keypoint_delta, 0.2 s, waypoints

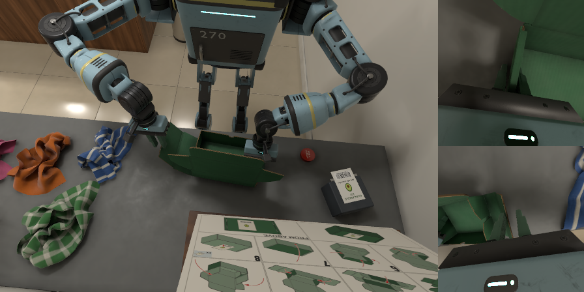R -182 773 388, 16 97 -18, -97 19 18, 22. L 167 871 328, -1 90 -45, -98 9 20, 17. Base. Camera 896, 3 90 44, 100 -3 0

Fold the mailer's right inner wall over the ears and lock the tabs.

R498531493540488505506506512 L499511501509498494501497497 B500500500
